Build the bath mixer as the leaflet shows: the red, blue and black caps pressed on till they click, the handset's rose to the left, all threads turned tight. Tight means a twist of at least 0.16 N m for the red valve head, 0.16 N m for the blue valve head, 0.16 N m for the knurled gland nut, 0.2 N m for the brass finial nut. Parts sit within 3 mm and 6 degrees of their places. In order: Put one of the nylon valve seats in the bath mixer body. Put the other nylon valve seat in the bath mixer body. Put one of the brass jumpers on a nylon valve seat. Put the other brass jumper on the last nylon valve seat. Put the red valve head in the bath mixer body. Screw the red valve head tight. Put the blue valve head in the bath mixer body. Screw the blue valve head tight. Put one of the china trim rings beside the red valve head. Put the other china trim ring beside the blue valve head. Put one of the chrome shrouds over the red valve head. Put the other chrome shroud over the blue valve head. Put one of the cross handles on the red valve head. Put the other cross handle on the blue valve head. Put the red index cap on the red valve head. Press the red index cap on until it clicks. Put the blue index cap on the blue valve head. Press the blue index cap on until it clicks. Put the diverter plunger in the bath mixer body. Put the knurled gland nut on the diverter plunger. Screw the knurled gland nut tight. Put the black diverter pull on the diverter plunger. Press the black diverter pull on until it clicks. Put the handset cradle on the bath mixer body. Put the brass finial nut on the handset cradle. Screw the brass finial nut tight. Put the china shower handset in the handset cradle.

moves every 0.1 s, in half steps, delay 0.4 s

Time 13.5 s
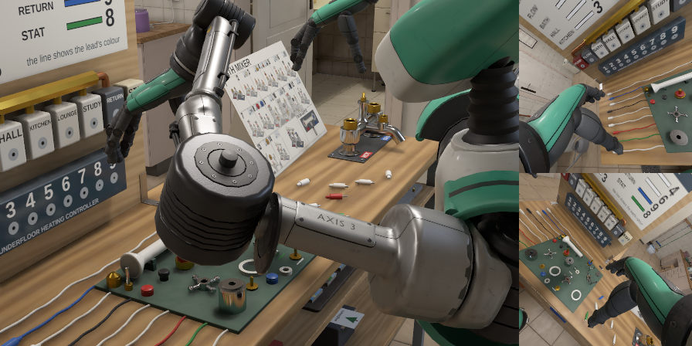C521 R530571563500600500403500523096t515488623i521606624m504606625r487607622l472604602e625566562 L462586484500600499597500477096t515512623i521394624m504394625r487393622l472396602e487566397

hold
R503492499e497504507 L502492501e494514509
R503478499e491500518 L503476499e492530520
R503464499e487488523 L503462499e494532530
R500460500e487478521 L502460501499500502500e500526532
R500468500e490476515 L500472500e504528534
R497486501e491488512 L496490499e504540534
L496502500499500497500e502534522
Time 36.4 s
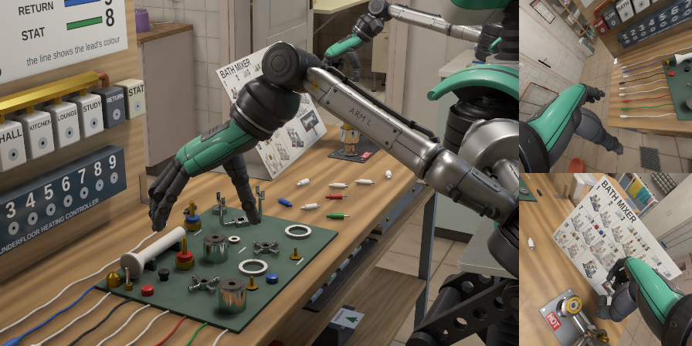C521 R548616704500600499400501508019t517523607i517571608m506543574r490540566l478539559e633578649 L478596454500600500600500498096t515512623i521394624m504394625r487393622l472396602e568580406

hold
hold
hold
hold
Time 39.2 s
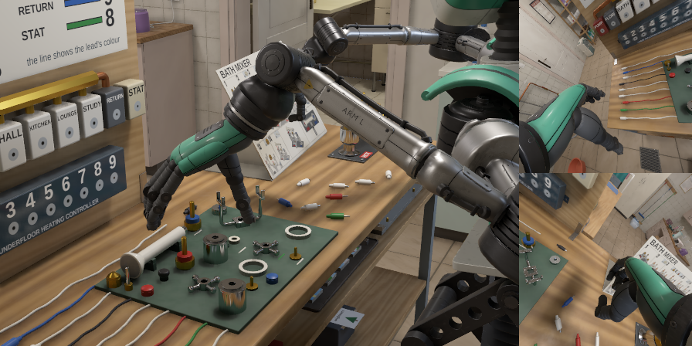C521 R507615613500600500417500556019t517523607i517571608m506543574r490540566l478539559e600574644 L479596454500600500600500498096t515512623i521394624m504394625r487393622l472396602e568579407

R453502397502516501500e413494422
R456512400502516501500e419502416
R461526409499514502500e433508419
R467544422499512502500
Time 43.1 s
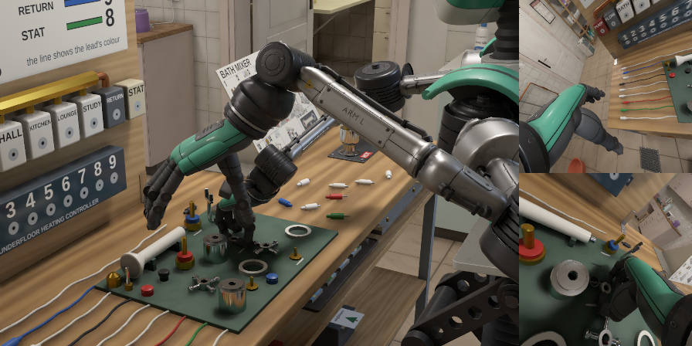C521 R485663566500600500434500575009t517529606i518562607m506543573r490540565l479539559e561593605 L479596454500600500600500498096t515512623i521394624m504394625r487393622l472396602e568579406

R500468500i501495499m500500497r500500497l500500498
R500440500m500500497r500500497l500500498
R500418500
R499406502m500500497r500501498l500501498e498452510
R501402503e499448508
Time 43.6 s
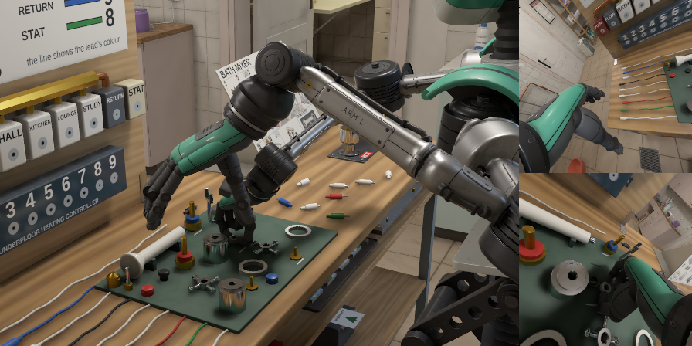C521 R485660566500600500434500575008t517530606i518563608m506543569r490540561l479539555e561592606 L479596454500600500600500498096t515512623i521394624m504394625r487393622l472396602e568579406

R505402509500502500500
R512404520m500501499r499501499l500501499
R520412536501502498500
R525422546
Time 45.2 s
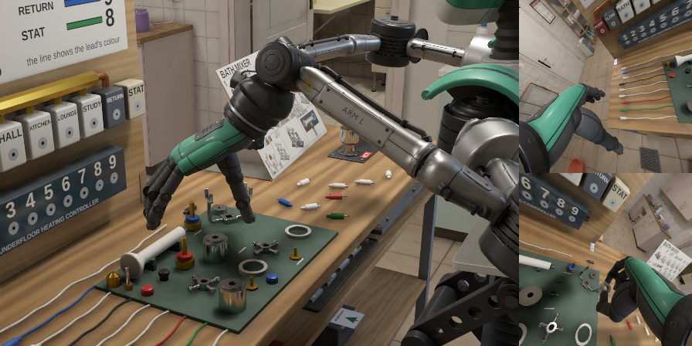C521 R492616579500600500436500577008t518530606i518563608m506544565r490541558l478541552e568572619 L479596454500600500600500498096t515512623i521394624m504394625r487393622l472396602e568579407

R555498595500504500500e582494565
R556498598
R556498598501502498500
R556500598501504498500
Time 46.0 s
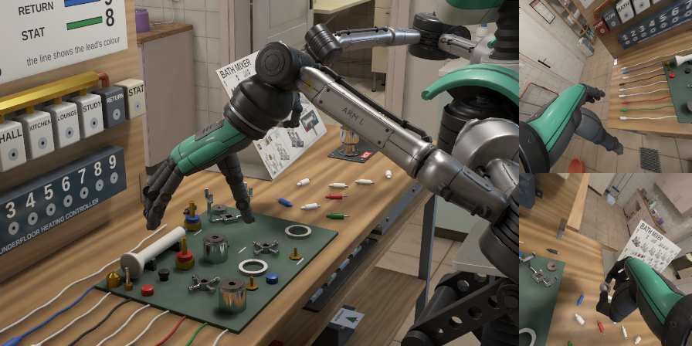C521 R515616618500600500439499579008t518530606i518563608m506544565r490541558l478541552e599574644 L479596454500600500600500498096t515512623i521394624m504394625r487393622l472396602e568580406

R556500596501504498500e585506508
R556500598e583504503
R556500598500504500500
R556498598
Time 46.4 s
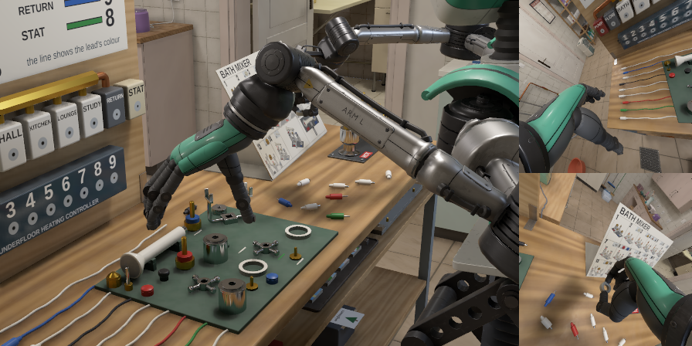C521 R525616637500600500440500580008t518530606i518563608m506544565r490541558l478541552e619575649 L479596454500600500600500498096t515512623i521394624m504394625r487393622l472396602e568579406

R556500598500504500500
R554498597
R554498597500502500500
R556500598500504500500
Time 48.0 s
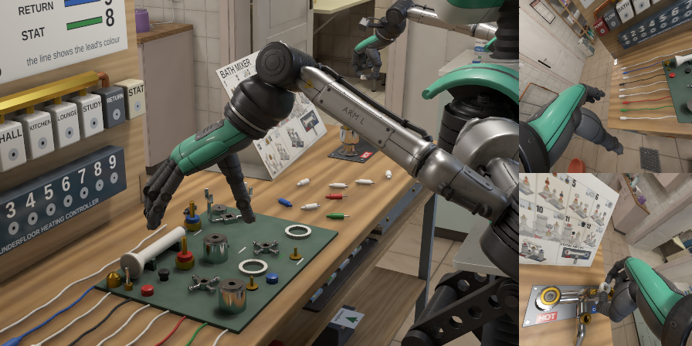C521 R573615722500600500448500585009t518529607i518562608m506544565r490542557l478541552e649578646 L479596454500600500600500498096t515512623i521394624m504394625r487393622l472396602e568579406

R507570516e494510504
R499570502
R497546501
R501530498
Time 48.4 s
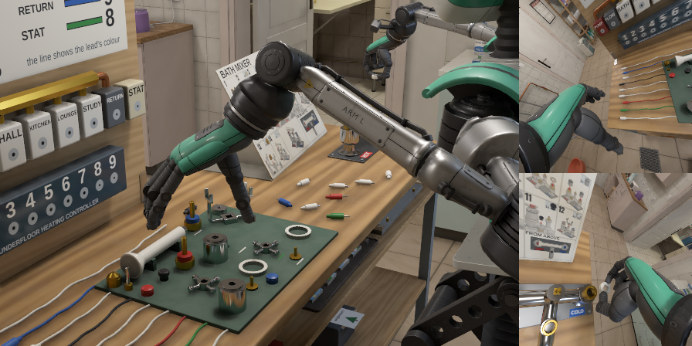C521 R582623737500600500449500586009t518529607i518562608m506544565r490542557l478541552e643579647 L479596454500600500600500498096t515512623i521394624m504394625r487393622l472396602e568579406

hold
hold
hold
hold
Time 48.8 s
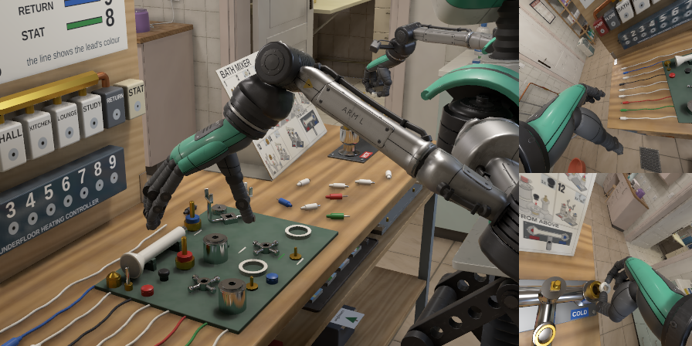C521 R582634737500600501449500586009t518529607i518562608m506544565r490542557l478541552e643581648 L479596454500600500600500498096t515512623i521394624m504394625r487393622l472396602e568579407

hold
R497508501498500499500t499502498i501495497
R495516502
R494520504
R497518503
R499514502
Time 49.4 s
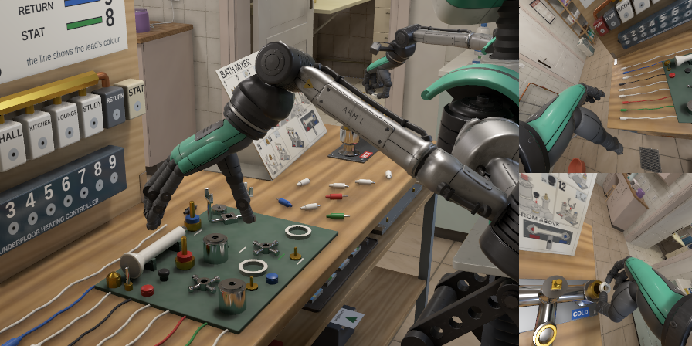C521 R582634737500600501449499586009t518529607i518562608m506544565r490542557l478541552e643581648 L479596454500600500600500498096t515512623i521394624m504394625r487393622l472396602e568579407

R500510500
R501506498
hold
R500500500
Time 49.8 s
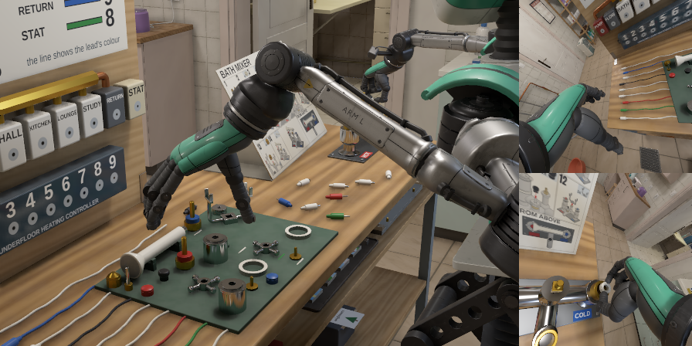C521 R581638738500600500449500586009t518530607i518562608m506544565r490542557l478541552e641582648 L479596454500600500600500498096t515512623i521394624m504394625r487393622l472396602e568579407

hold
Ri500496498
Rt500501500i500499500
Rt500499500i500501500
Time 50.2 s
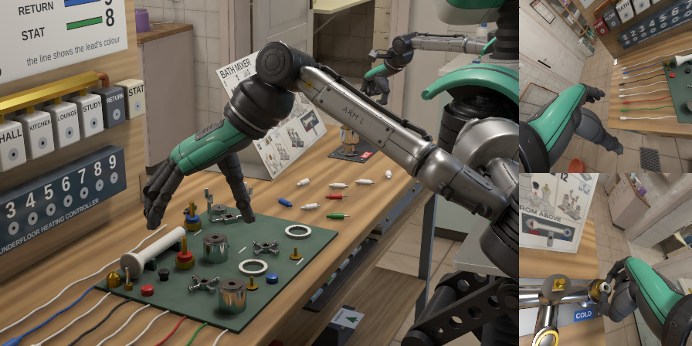C521 R581639738500600500449500586009t518530607i518562608m506544565r490542557l478541552e641582648 L479596454500600500600500498096t515512623i521394624m504394625r487393622l472396602e568579407

Rt500498500i500501500
Rt500497500i500502500
Rt500497500i500503500
Rt499494501i499507500m500500502r500499501l500499501
Rt499495500i499508500m500499505r500500502l501498503
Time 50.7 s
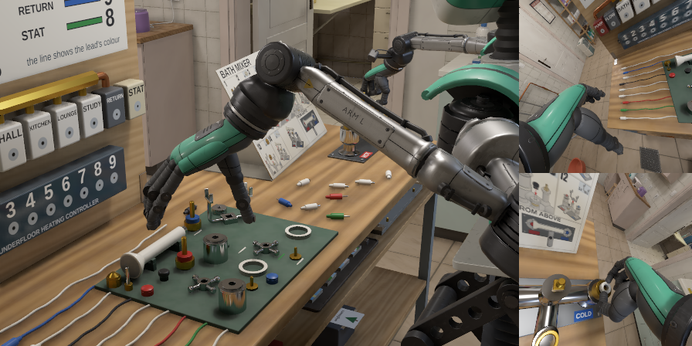C521 R581639738500600500449500586010t518528607i518563608m506544565r490542557l478541552e641582648 L479596454500600500600500498096t515512623i521394624m504394625r487393622l472396602e568579407

Ri499507500m500500506r500499506l501498503
Rt500499499i500501500m500500506r500499505l500499505
R500498500t500501499m500500504r500500504l500500504
R500486500t500501500i500498500m500500503r500500502
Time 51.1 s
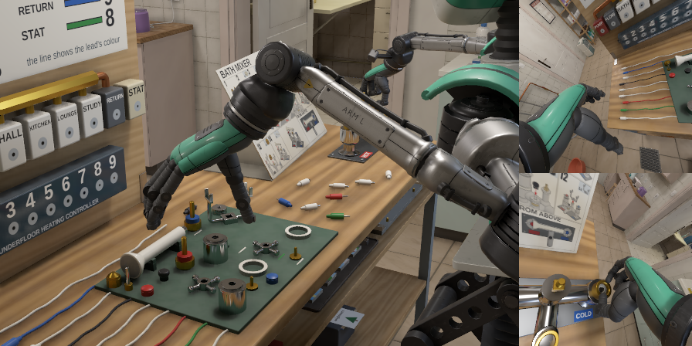C521 R581639738500600500449500586017t517524607i517568607m506544566r490542558l478541553e641582648 L479596454500600500600500498096t515512623i521394624m504394625r487393622l472396602e568579407

R500472500t500501500r500500502l500500502
R500454500m500500501
R500438500
R500424500r500499501l501500500
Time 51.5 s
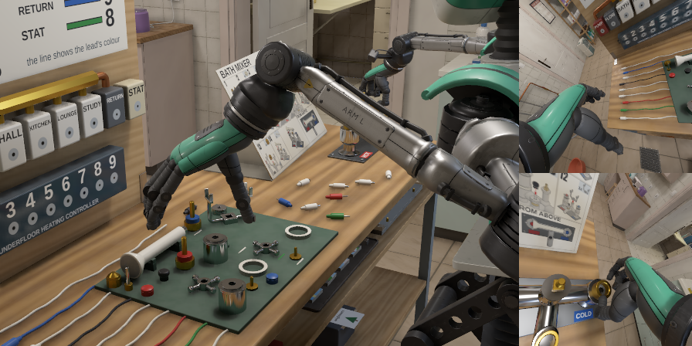C521 R581639738500600500449500586020t517522606i517571607m506544573r490541564l478539558e641582648 L479596454500600500600500498096t515512623i521394624m504394625r487393622l472396602e568579407

R500418500
R500432500
R500454500
R499476502
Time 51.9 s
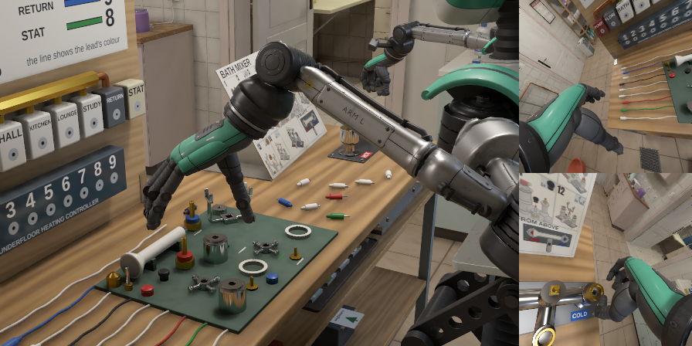C521 R581626738500600500449500586019t517523606i517571607m506544574r490541565l478539559e641580648 L479596454500600500600500498096t515512623i521394624m504394625r487393622l472396602e568579407

hold
R500500500
hold
hold
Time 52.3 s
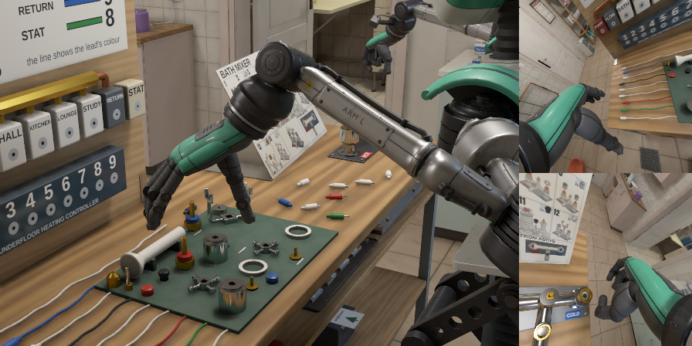C521 R581615738500600500449500586019t517523606i517571607m506544574r490540566l479539559e640577648 L479596454500600500600500498096t515512623i521394624m504394625r487393622l472396602e568579407

hold
R492500482500498500500t500503500i500498500
R484500459500496500500t500505499i500495499m500500499r500500499
R475498434500492500500t500502500i500498500m500499500r500501500
R466498413498490499500t500502499i500497499m500499500
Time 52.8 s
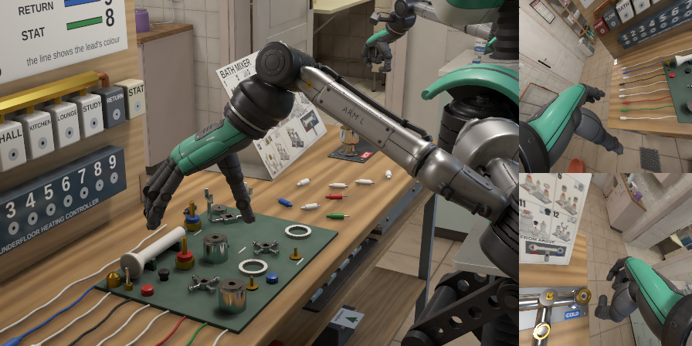C521 R581615738500600500449500586019t517523606i517571607m506544574r490540566l479539559e640577648 L479596454500600500600500498096t515512623i521394624m504394625r487393622l472396602e568579407

R461498403498490499500t501508498i501492497m500500498r500500498l500500498
R460500400497488501500t500499500i500499500m500501500r500499500l500500501
R459500398497488501500t501504499i501495499m500501499r500500499l500500499
R459500398498488499500t500497501i499504502m500500502r500500501l500500501
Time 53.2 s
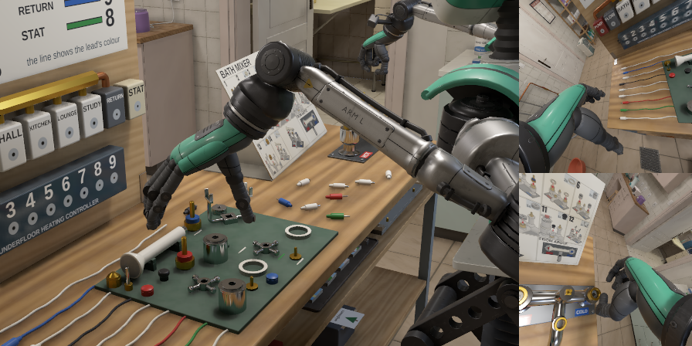C521 R575615722501600500444500583012t517527606i517566607m506543574r490541566l479539559e649578646 L479596454500600500600500498096t515512623i521394624m504394625r487393622l472396602e568579407

R459500398498488499500t500498501r500500501
R459498398497488501500
R459498398497486501500
R459500398498486499500
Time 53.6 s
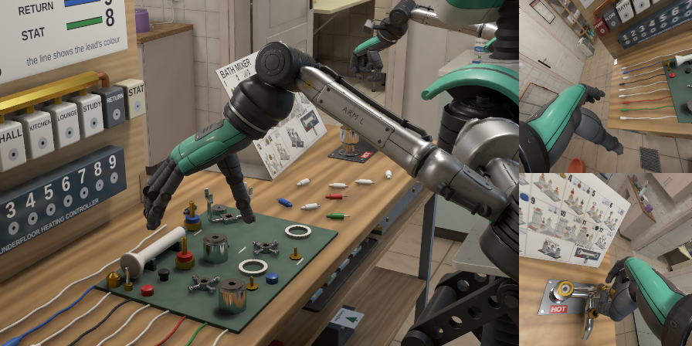C521 R566615700501600500437500578009t517530605i518564607m506543574r490540565l479539559e656578643 L479596454500600500600500498096t515512623i521394624m504394625r487393622l472396602e568579406

R458500399498488499500
R458500399497488501500
R459500398499488502500
R459498398500488500500
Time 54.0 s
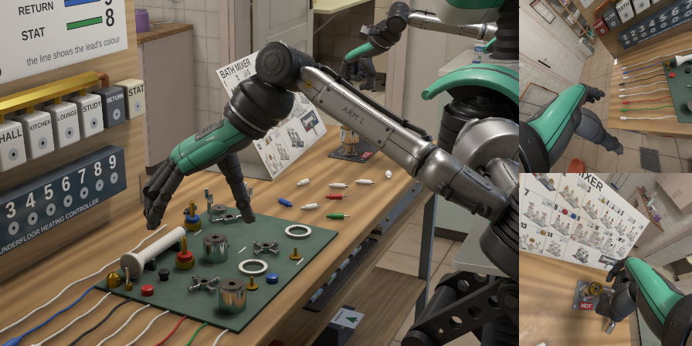C521 R557615678501600500430500571012t517528606i517567608m506543575r490540566l479539559e657578643 L479596454500600500600500498096t515512623i521394624m504394625r487393622l472396602e568579406

R459498398498488499500e462492515 Le502500501
R458500399498488499500
R458498399500488500500
R459502398500488500500
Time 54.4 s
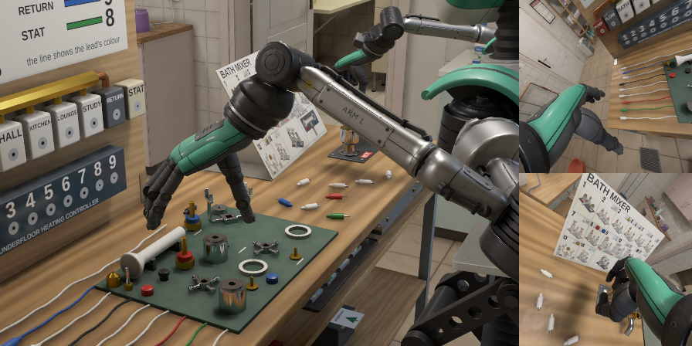C521 R549615659500600500425500566012t517528606i517567608m506543575r490540566l479539559e652578645 L479596454500600500600500498096t515512623i521394624m504394625r487393622l472396602e568579406

R458498399500488500500e432492514
R458500399498488499500e426488512
R459498398498488499500e420486507
R459498398500488500500
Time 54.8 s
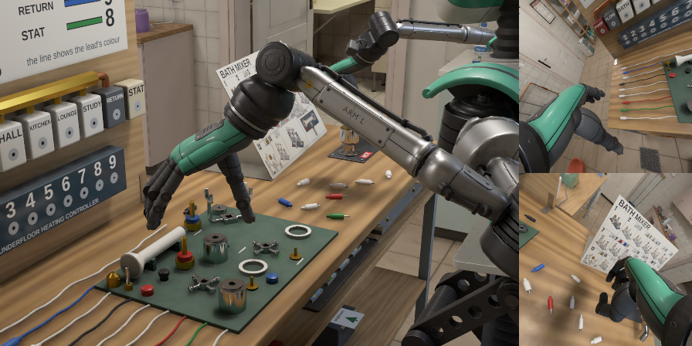C521 R540615636500600500419500559012t517528606i517567608m506543575r490540566l479539559e641577648 L479596454500600500600500498096t515512623i521394624m504394625r487393622l472396602e568579406

R459498398499488502500
R461502398497488501500
R461500398498486499500e405486479
R459500398500488500500
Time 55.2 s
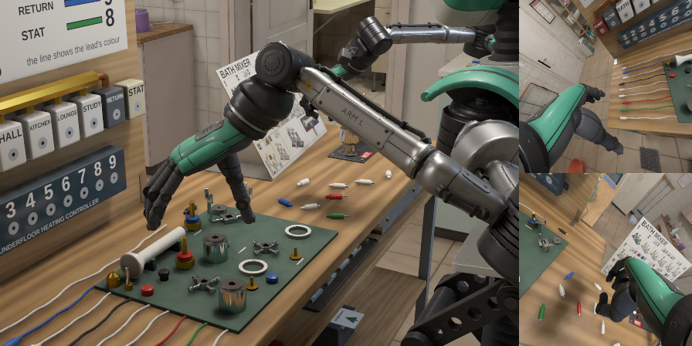C521 R531615615501600500414500551012t517528606i517567608m506543575r490540566l479539559e623574649 L479596454500600500600500498096t515512623i521394624m504394625r487393622l472396602e568580407

R459498398499488502500
R461500398499488502500
R461500398500488500500e412490452
R459500398500488500500e413486442
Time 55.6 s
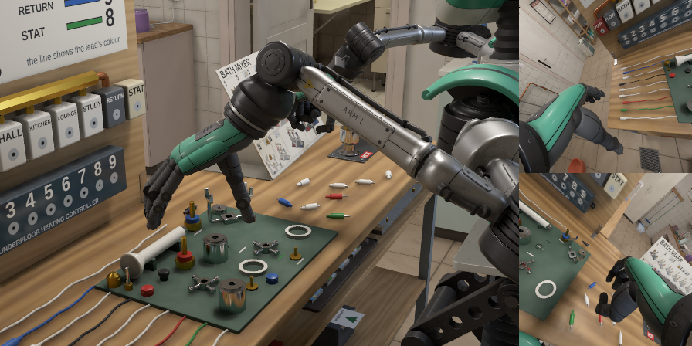C521 R521615589501600500409501542012t517528606i517567608m506543575r490540566l479539559e602572645 L479596454500600500600500498096t515512623i521394624m504394625r487393622l472396602e568579407

R458498399499488502500
R460498400499488502500
R461498398499488502500
R461500398499488502500e438498424
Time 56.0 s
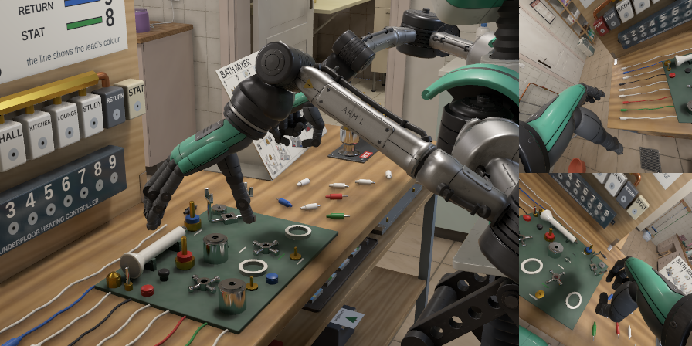C521 R513615567501600500406501534012t517528606i517567608m506543575r490540566l479539559e582570634 L479596454500600500600500498096t515512623i521394624m504394625r487393622l472396602e568580407

R461502398499488502500e447494423
R462506401499488502500e454496421
R464520408499488502500
R468538418499490502500
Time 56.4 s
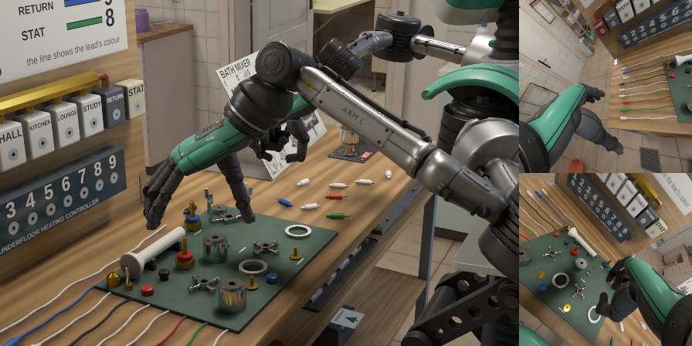C521 R504615545501600500403501525012t517528606i517567608m506543575r490540566l479539559e567570618 L479596454500600500600500498096t515512623i521394624m504394625r487393622l472396602e568580407

R475558438497492501500
R481572456497494501500
R489580474e490556477
R494578487e496572488
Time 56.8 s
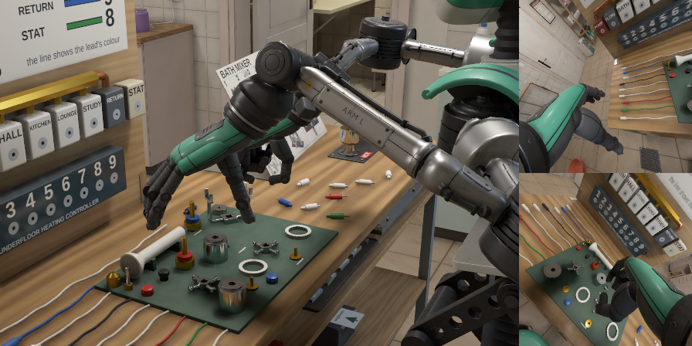C521 R497620528501600500402501518012t517528606i517567608m506543575r490540566l479539559e558571601 L479596454500600500600500498096t515512623i521394624m504394625r487393622l472396602e568579406

R499566497e503572497
R500548500e507558499
R501526503e504534500
hold
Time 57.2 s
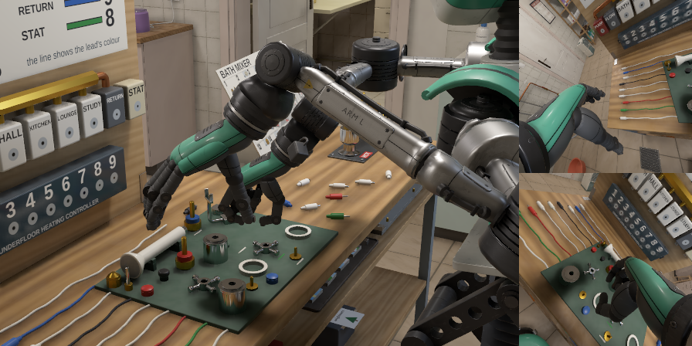C521 R494636521501600500401501516012t517528606i517567608m506543575r490540566l479539559e555583594 L479596454500600500600500498096t515512623i521394624m504394625r487393622l472396602e568580407

hold
R500500500
R500500500
hold
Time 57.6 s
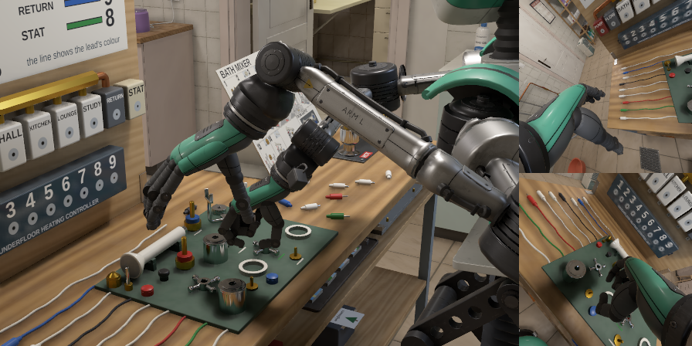C521 R494643521500600499401501516012t517528606i517567608m506543575r490540566l479539559e556591594 L479596454500600500600500498096t515512623i521394624m504394625r487393622l472396602e568580407

hold
R497514501502498501500e503518499
R495530502e506536496
R497542501e509540495
R500546500e510540496
R500550500e513548494
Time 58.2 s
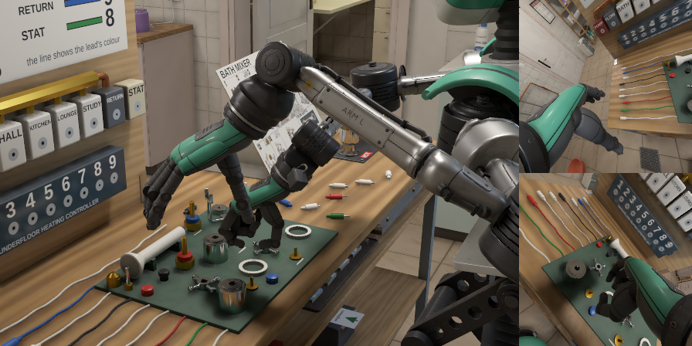C521 R494643521500600499401500516012t517528606i517567608m506543575r490540566l479539559e556592594 L479596454500600500600500498096t515512623i521394624m504394625r487393622l472396602e568580407

R499550502e514550493
R500540500e513540494
R500528500e510528496
Re506516496
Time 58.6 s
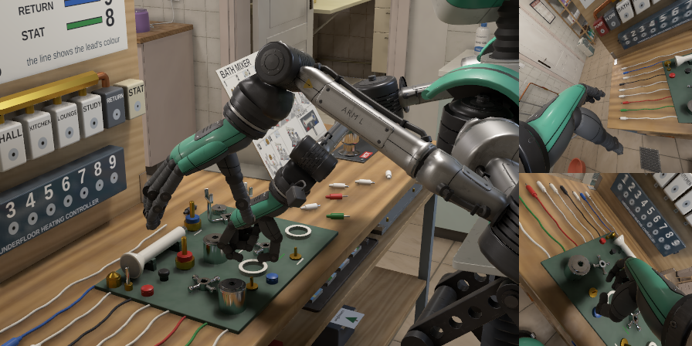C521 R493654521500600500401500515012t517528606i517567608m506543575r490540566l479539559e559602593 L479596454500600500600500498096t515512623i521394624m504394625r487393622l472396602e568580407

R500502500
hold
R502500501
Rt500502500i500497500
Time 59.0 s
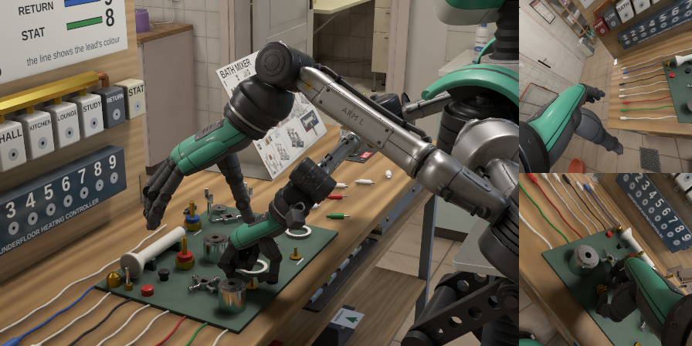C521 R493660521500600500401500515012t517528606i517567608m506543575r490540566l479539559e561608592 L479596454500600500600500498096t515512623i521394624m504394625r487393622l472396602e568580407

Rt500505500i500495500
hold
Ri500495500
Ri500495500
Rt500501500i500495500
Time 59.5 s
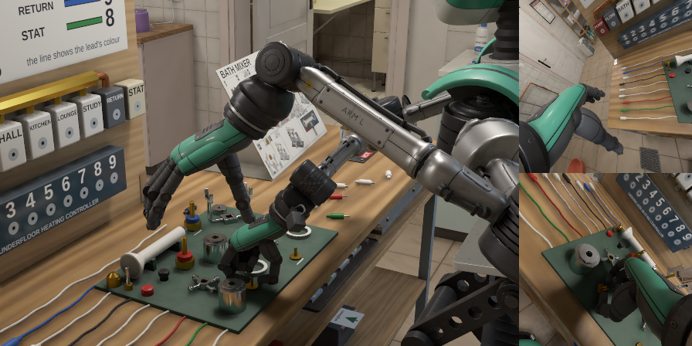C521 R493660521500600500401500515011t517529606i517565608m506543575r490540566l479539559e561608592 L479596454500600500600500498096t515512623i521394624m504394625r487393622l472396602e568580407

Rt500502500i500495500
Rt500503500i500495500
Rt500503500i500495500
Rt500503500i500495499
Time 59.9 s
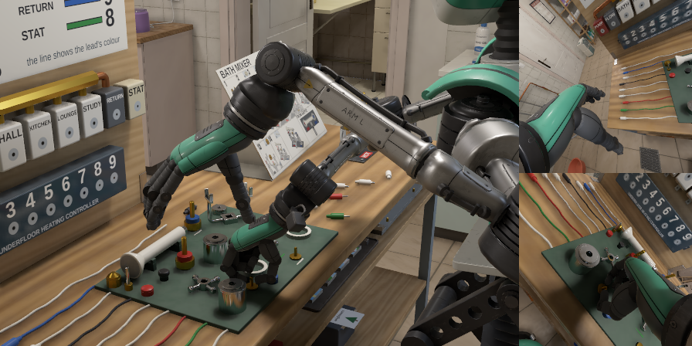C521 R493660521500600500401500515003t517533606i518558608m506543575r490540566l479539559e561608592 L479596454500600500600500498096t515512623i521394624m504394625r487393622l472396602e568580407

Rt500499500i500499499
Rt501501498i501497498m500500498r500500499l500500499
R500498500t501502498m500500497r500500497l501500497
R500486500t501504499m500500497
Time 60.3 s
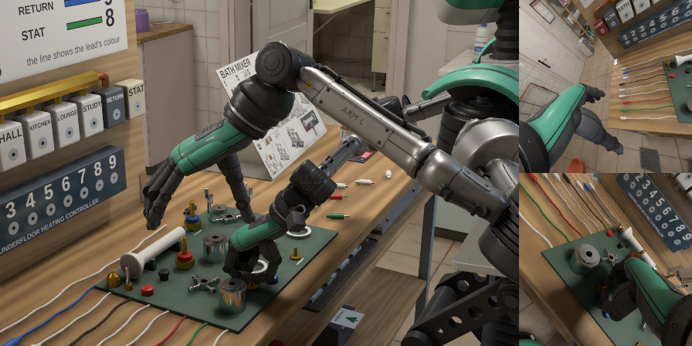C521 R493660521500600500401500515000t517535606i519554609m506543575r490540566l479539559e561608592 L479596454500600500600500498096t515512623i521394624m504394625r487393622l472396602e568580407

R500468500i500497499m500500497r500500497l501500497
R500444500t500503499m500500497r500500497
R500424500m500500497l500501498
R500412500m500500497r500501498e483446506
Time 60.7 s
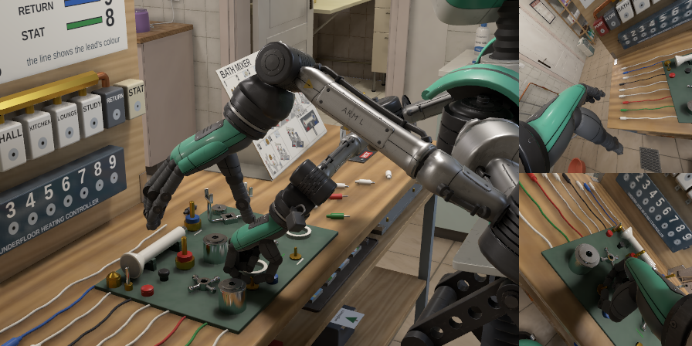C521 R493660521500600500401500515000t518535606i519553608m507543572r490540564l479539558e561608592 L479596454500600500600500498096t515512623i521394624m504394625r487393622l472396602e568580407

R501408503e478416513
R504406512e485408522
R509410525m500501499r499501499l500501499e494408530
R514416540e506408543
